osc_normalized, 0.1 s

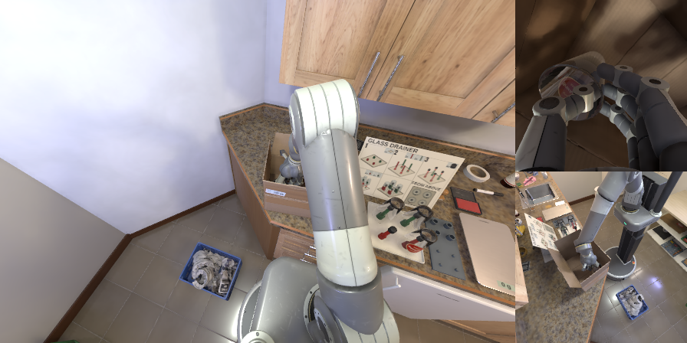R 537 189 1052, -6 7 -100, 64 -76 -9, 0, tips 0 -10 174, 30 3 175, 0 11 178, -30 4 175. Base. Camera 11 178 1849, 57 17 -81, 29 -96 0

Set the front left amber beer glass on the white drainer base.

[0.003, -0.004, 0.106, 0.005, 0.002, 0.000, 1.00, 0.000, 0.000, 0.000, 0.000, 0.000, 0.000, 0.000, 0.000, 0.000, 0.000, 0.000, 0.000, 0.000, 0.000, 0.000]
